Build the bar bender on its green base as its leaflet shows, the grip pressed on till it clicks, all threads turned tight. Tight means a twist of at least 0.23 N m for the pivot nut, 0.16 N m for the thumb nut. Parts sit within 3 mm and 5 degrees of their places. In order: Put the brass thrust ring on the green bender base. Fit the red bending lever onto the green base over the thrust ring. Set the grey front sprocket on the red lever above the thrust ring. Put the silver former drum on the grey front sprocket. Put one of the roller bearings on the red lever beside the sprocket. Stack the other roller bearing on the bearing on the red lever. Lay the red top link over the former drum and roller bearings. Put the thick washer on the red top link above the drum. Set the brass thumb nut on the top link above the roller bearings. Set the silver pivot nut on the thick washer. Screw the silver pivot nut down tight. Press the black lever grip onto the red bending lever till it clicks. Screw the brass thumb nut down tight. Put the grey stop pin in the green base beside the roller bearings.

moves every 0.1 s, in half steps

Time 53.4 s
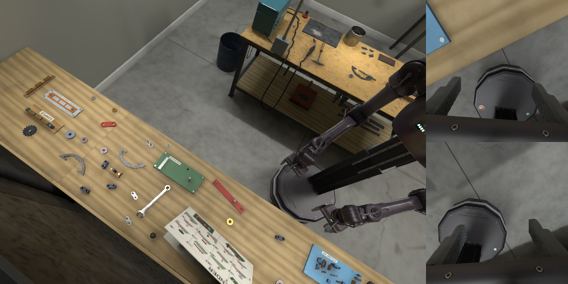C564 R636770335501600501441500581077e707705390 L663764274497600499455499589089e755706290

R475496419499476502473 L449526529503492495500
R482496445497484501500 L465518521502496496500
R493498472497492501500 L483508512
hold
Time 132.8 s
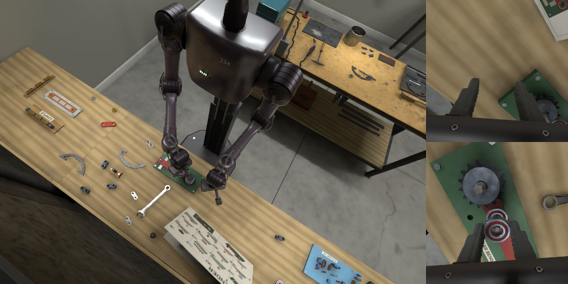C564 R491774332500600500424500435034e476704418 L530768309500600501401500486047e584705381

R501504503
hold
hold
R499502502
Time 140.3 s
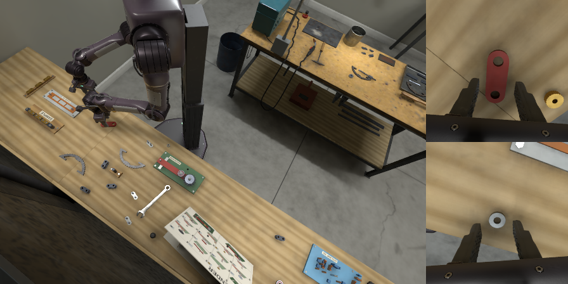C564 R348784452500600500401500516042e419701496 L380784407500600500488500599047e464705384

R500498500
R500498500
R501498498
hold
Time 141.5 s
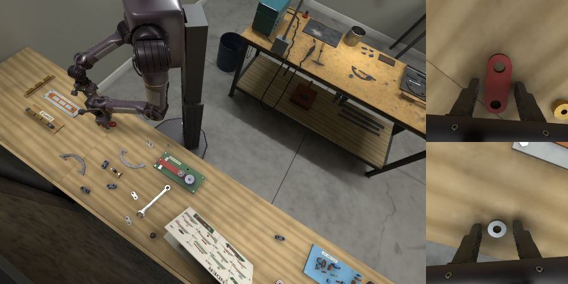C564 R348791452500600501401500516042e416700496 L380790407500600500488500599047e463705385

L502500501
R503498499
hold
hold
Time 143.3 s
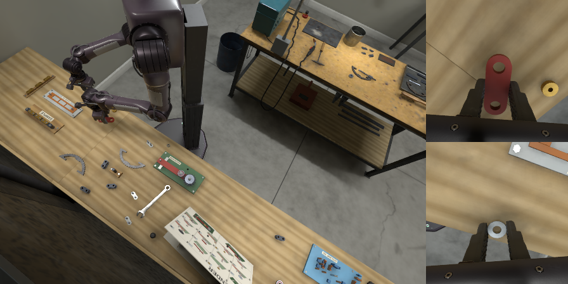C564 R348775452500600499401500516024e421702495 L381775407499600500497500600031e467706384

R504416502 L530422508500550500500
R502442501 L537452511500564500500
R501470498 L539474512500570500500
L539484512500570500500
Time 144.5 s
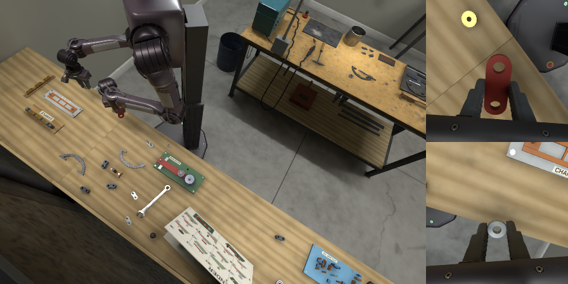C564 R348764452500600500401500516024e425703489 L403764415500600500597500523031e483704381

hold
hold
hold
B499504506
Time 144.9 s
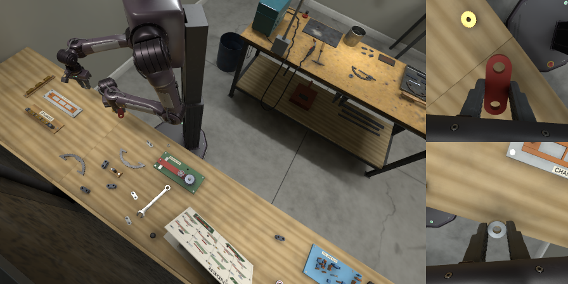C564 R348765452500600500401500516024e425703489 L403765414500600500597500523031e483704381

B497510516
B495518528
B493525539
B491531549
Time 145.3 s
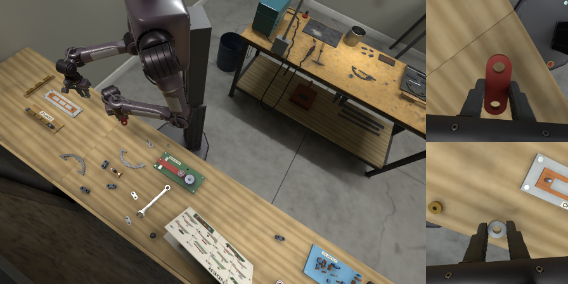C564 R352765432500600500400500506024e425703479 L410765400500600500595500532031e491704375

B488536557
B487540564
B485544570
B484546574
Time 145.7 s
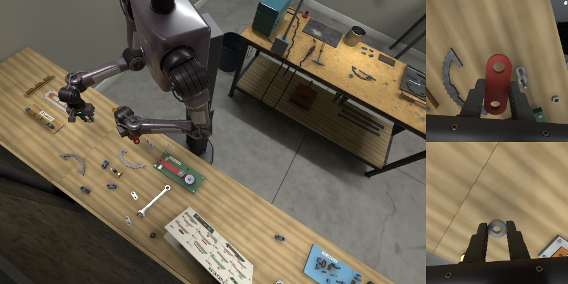C564 R368765392500600500401500486024e430703454 L431765372500600500586500551031e514704365

B484547576
B484548577
B484547576
B485545573
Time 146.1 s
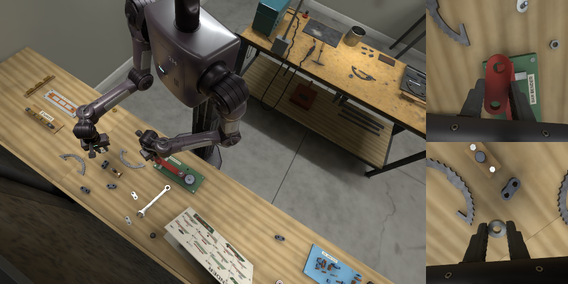C564 R396765350500600500407500463024e441703425 L462765346499600500572500569031e544704358

B486542568
B487539562
B489534554
B492528545
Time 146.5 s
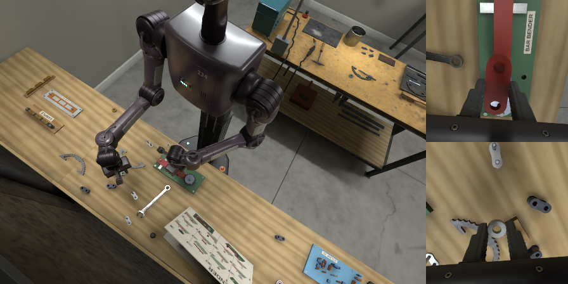C564 R424764323500600500415500447024e455703404 L489765331499600500558500581031e569704358

B494522535
B496515524
B498508513
hold
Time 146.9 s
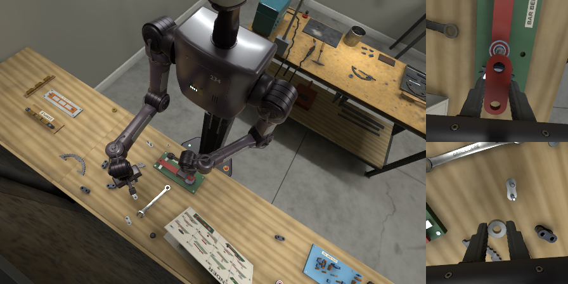C564 R434764315500600500419500442024e462703396 L499765327499600500553500585031e579704359

hold
hold
hold
hold
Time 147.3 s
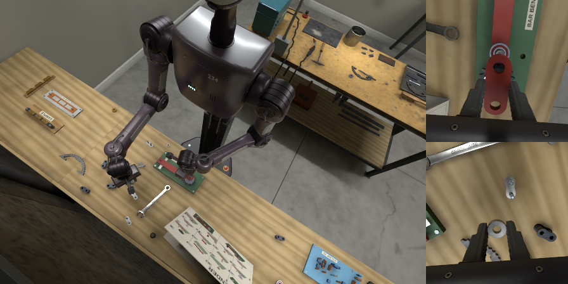C564 R433765316500600500419500442024e462703396 L498765327500600500553500585031e579704359

hold
hold
hold
hold
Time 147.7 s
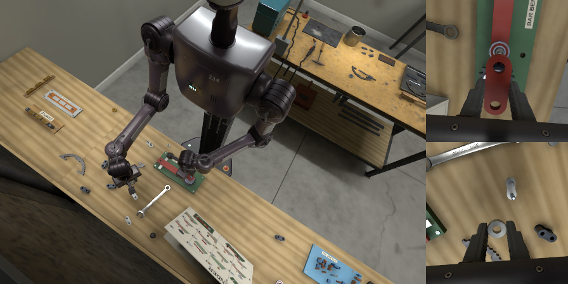C564 R434765315500600500419500442024e462703396 L499765327500600500553500585031e579704359

L495518506
L490538511
L494546508
L498540504500502500500
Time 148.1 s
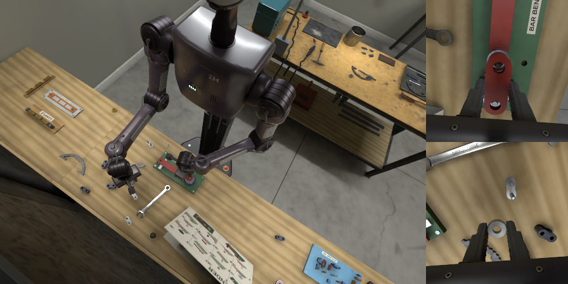C564 R434765315500600500419500442024e462703396 L497773328500600500554500584031e580705353

L500522500
L502506501500500500500
L501498503
hold
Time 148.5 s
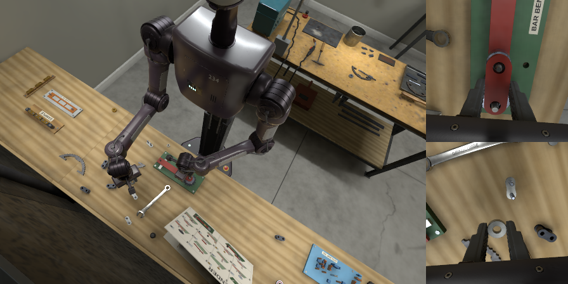C564 R434764315500600500419500442024e462703396 L497775328500600500554500584031e580705351

hold
hold
L502500501
L502502501
L502504501
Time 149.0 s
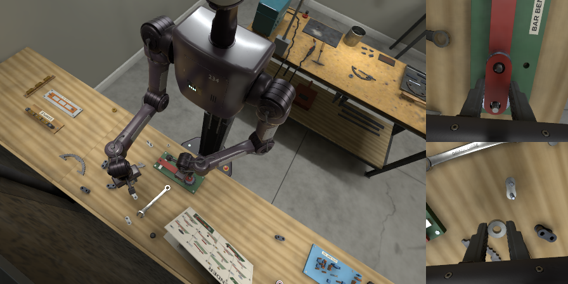C564 R434764315500600500419500442024e462703396 L497775328500600500554500584031e580705351

L501506503
L501508503
L501508503
L501508503
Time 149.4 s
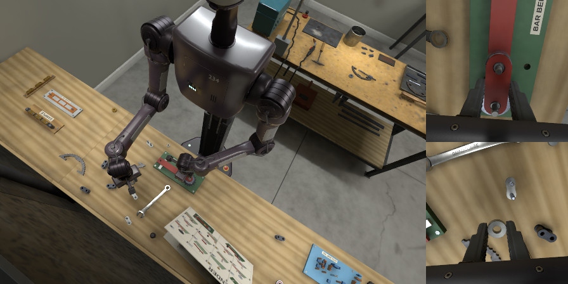C564 R434765315500600500419500442024e462703396 L497777328500600500554500584031e580705349

L502506501
L501498503
hold
hold
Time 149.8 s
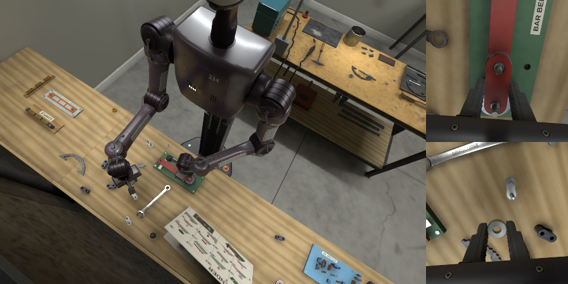C564 R434765315500600500419500442024e462703396 L497777328500600500554500584031e580705349

hold
hold
hold
L501498503500500500511
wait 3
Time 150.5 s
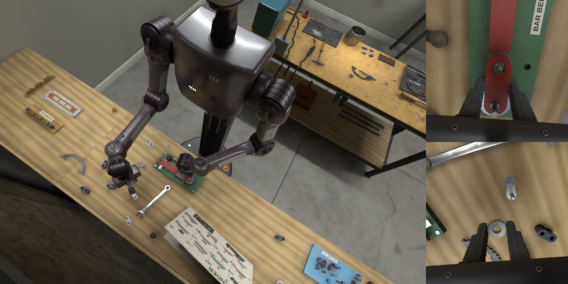C564 R434764315500600500419500442024e462703396 L497777328500600500554500584040e580704349

L502500501
hold
hold
hold
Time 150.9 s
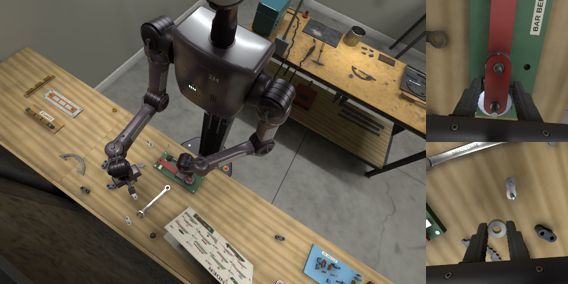C564 R434765315500600500419500442024e462703396 L497777328500600500554500584042e580704349

R539498507 L500460500499500502500
R580498514 L503426493499500502497
R607498518 L526430464499500502500
R616498518 L551454431
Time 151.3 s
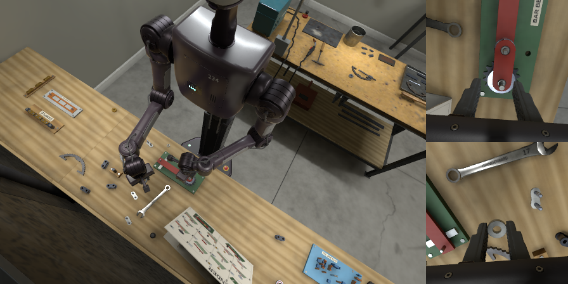C564 R451764318500600500419500442024e467705401 L500765322499600499554501584042e579705358

R621498516 L565484407
R619500515 L567506397
R618500517 L565516396501500498495
R617500519 L563516401501500498494
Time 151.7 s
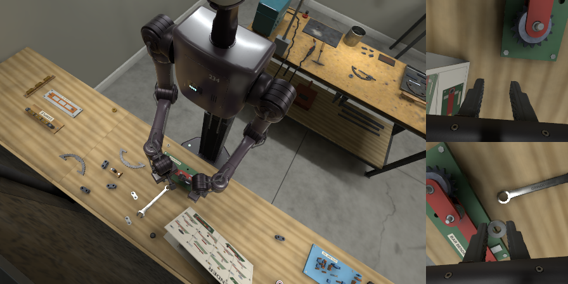C564 R478764321500600500419500442024e472706408 L515766300499600501554500584033e574705362

R617500519 L551510420
R613498519 L538506445
R592498516 L519502474
R567498512 L505500494
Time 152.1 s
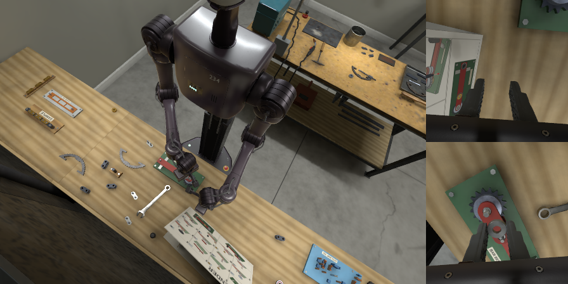C564 R500765325500600500419500442024e473706408 L522768290499600501554500584033e571705358

R534498508
R509500504
hold
hold
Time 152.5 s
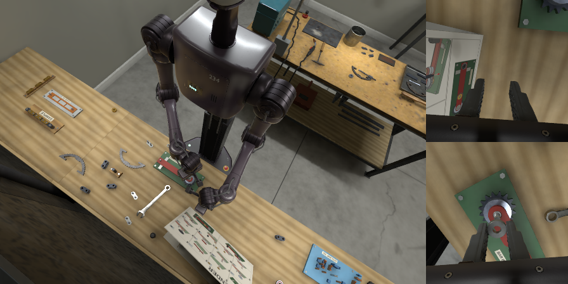C564 R503765325500600500419500442024e473706408 L521768290499600500554500584033e571705357

R499498502
L501498503
hold
L500498504
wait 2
L499498502
R499498502
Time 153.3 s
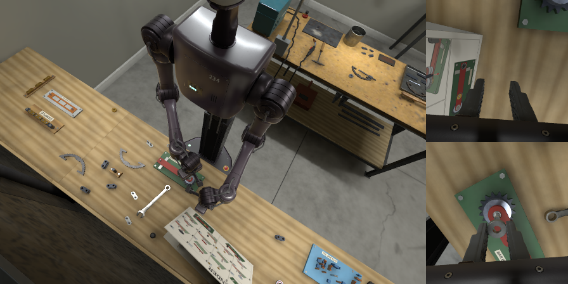C564 R503765325500600500419500442024e473706408 L521768290499600500554500584033e571705358

R499510502
R499532502
R497534501
R497518501
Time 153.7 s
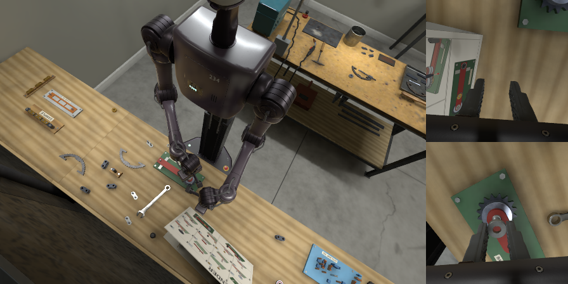C564 R503770325500600500419500442024e471705406 L521767290499600500554500584033e571705358

hold
hold
hold
R501498503
hold
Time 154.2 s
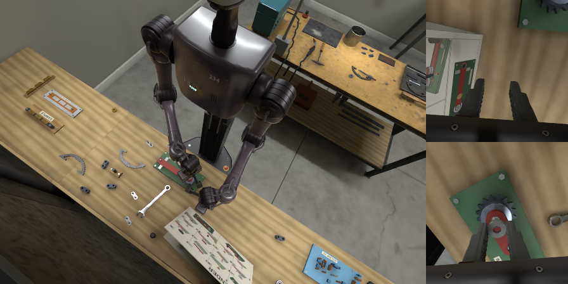C564 R502770325500600500419500442024e471705406 L521767290499600500554500584033e571705358

R501502503
R501504503
R501508503
R501510503
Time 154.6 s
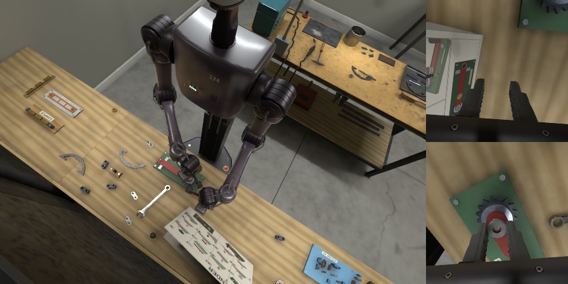C564 R503772325500600500419500442024e470705406 L521767290499600500554500584033e571705358

R499516502
R499518502
R499512502
R499504502499500502512
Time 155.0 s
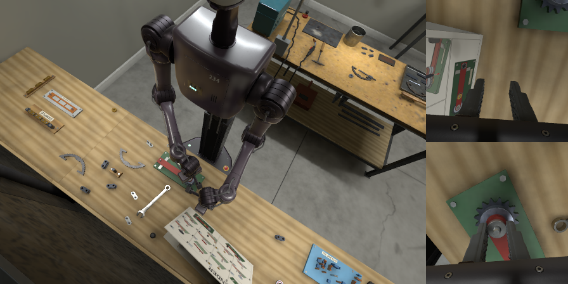C564 R503775325500600500419500442024e469705405 L521767290499600500554500584033e571705358

hold
R501500503500500500500
hold
hold
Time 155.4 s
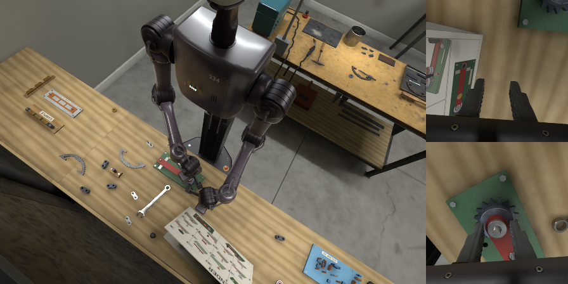C564 R503775325500600500419500442036e469705405 L521767290499600500554500584033e571705358

hold
hold
hold
R496464503498500499500
R488432506497500501500 L497498507498496499500
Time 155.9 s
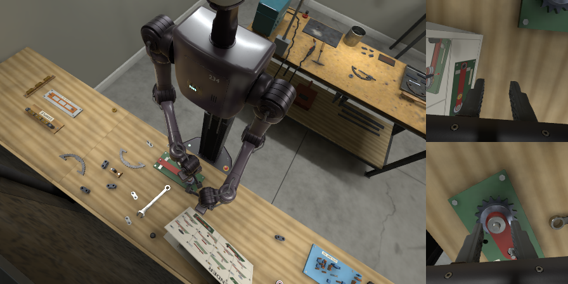C564 R502770325500600499419499442036e470705406 L521768290500600500553500585033e571705358

R456434519497502501500 L478498532498472499500
R417456534497506501500 L456498559500448500500
R393480542499508502500 L441498576500434500500
R385498545502506501503 L434498582500426500500
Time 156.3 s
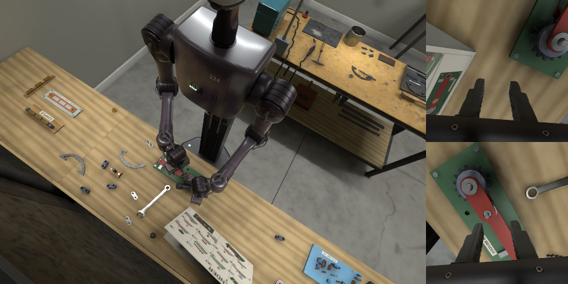C564 R484762331499600498416498445036e472706418 L511767303500600500516500599033e576705361

R385506545500506500500 L436500582500424500500
R386508543500508500500 L436500582500424500500
R387506541502508501500 L437500581500424500500
R390504540502508501503 L437498581500424500500
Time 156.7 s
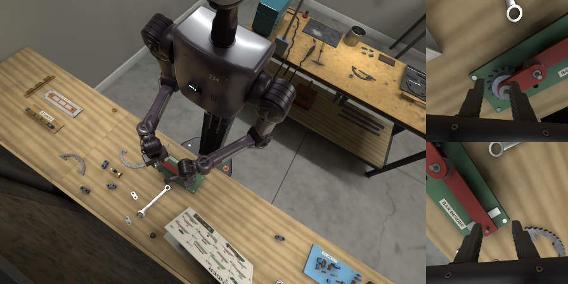C564 R459763341500600499413499450040e476704426 L497768320501600500459501591033e579705358

R389506542500508500500 L438498583500424500500
R388506544500506500500 L437498581499426502500
R388504544502506501500 L447500570499436502500
R387504541501508503500 L458500555501450503500
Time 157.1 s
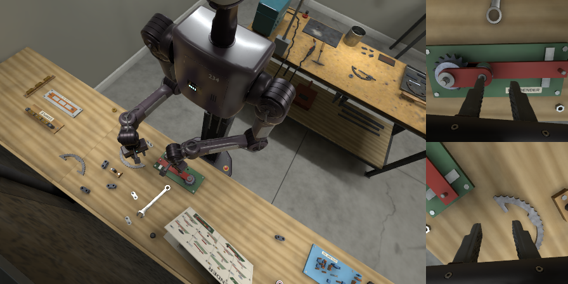C564 R434765350500600499411500454040e481704423 L485768337501600499419501559033e574705353

R387504541501508503500 L479498530502472501500
R389504542502508501503 L495498511
R392504541500508500500
R390504540500506500500
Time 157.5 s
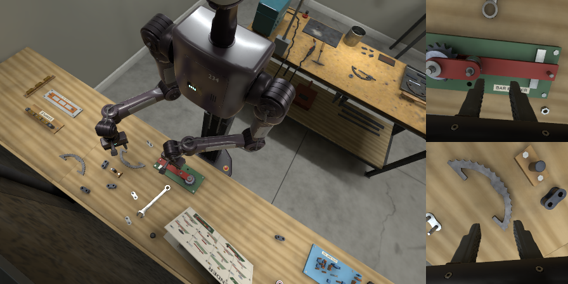C564 R409767359501600499409500459043e475706414 L483767339500600500415500552033e571706353

R390504540501506503500
R394502540501508503500e420496486
R409502536e427492491
R432500527500504500500e444490497
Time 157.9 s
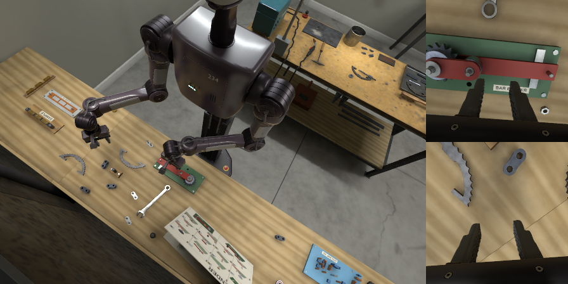C564 R387768367501600499407500463043e460705410 L482767339500600500415500553033e572706353

R466498515
hold
hold
hold
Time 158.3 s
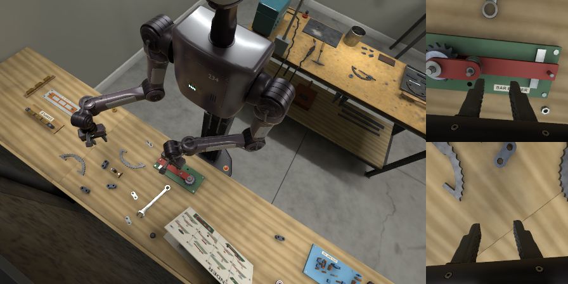C564 R385768368501600499407500464043e457704410 L483767339500600500415500553033e572705354

hold
hold
hold
R503500499 L503500499
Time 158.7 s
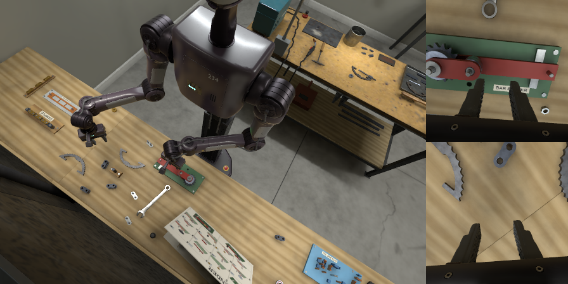C564 R384768368501600499407500464043e457704410 L482767339500600500415500553033e572705354

hold
hold
hold
B498498495
B491494482
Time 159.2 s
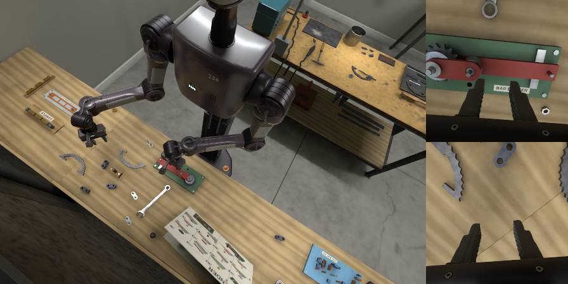C564 R384768369500600500407500464043e456704411 L482768339500600500415500553033e571705354

R503498504 L501498503 B483488465
B475483450
B471480441
B469480439
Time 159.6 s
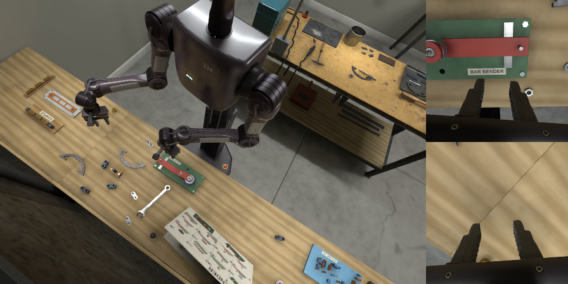C564 R382768401500600500402500478043e460704433 L474768358500600500423500564033e565705360

B473482445
B479486457
B488492474
hold
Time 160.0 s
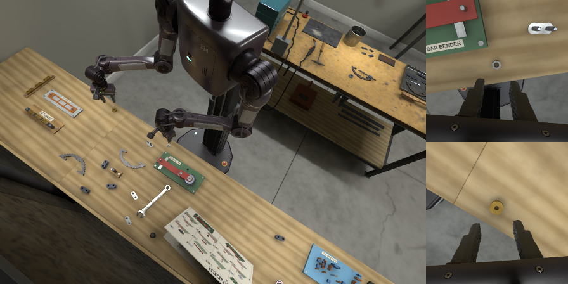C564 R384768433500600499400500491043e464704453 L470767378500600499433501574033e559705367

R502498492502502501500
hold
hold
hold
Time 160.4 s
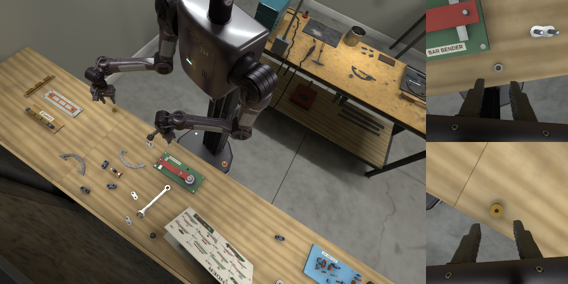C564 R383768431500600500400500492043e464704453 L469768376500600500433500574033e559705367

hold
hold
hold
hold
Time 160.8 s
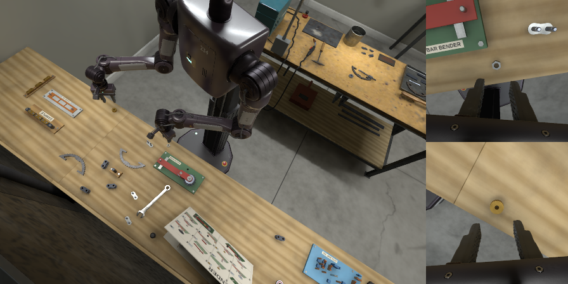C564 R383768432500600499400500492043e465704453 L469768377500600500433500574033e559705367

hold
R503530499 L503536499500488500500
R504560497 L504570500500478500500
R504566497 L504574500499476502500
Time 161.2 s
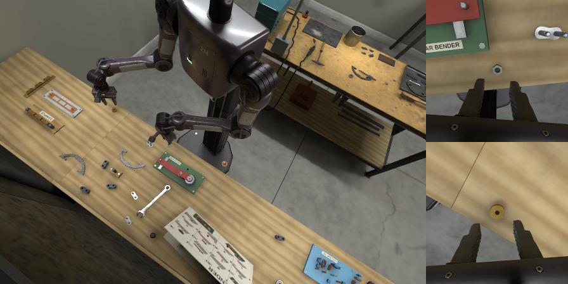C564 R384775431500600500400500492043e463703458 L470775377501600500427501568033e558705368

R502552496 L503560499499480502500
R504528500 L504534497500488500500
R504508500
hold
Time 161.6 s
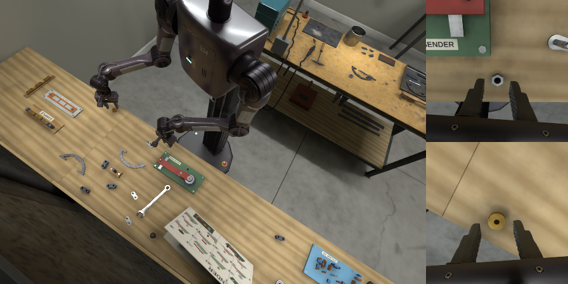C564 R383782431500600500400500492043e461702461 L470784376501600500420501561033e557705370

L504498502
hold
hold
R502516501502500501500 L502514501501496503500
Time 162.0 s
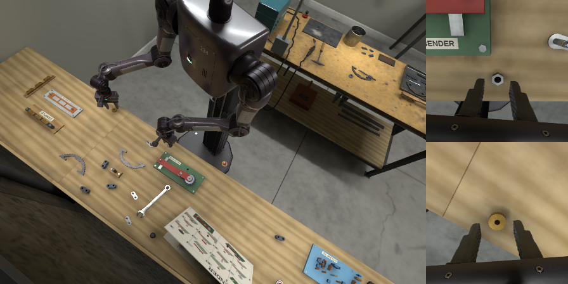C564 R384782431500600500400500492043e461702461 L470784377500600500421500561033e557705370

R501534503 L501530503501492503500
R503536504 L503532504
R501526503500500500473 L502524501500498500475
R503514499 L503514499
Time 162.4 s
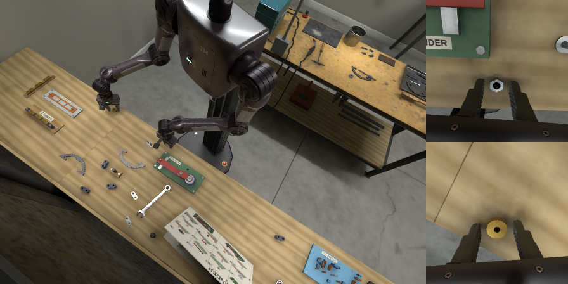C564 R383790432500600500400500492043e458701463 L470790377500600500418500558033e555705371

R503502499
hold
hold
hold
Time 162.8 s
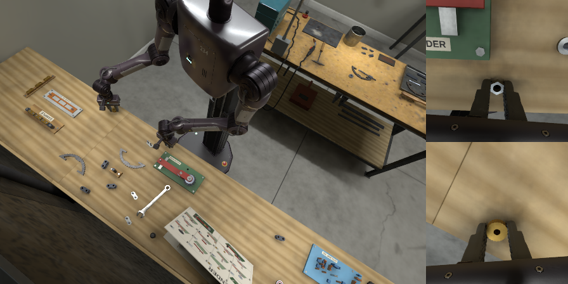C564 R384790432500600501400500492026e458701463 L470791377500600500418500558016e555705372

hold
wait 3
R504496500 L503498499
hold
hold
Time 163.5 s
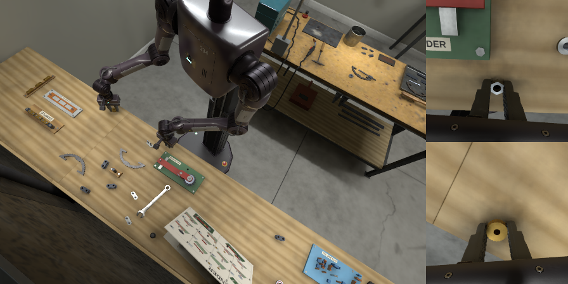C564 R384790432500600500400500492026e458701463 L470791377500600500418500558016e555705372

R503498499
L503500499
R503492499 L503494499
R503464499 L503460499
R504434497 L505424498500498500500
R512408493498500499500 L513400486498484499500
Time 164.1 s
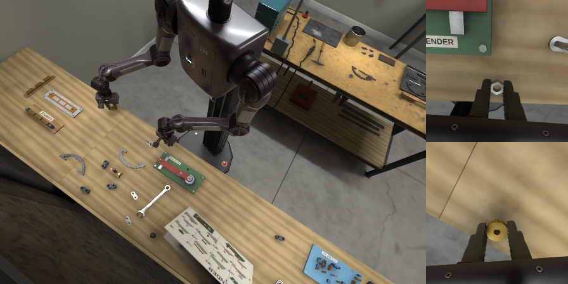C564 R384783431500600500400500492026e460702462 L470782377500600500418500557016e558705370

R523398484 L522394473498466499500
R545416466500500500500 L531420453500446500500
R568444446 L540456439500430500500
R583472433 L545482433500422500500
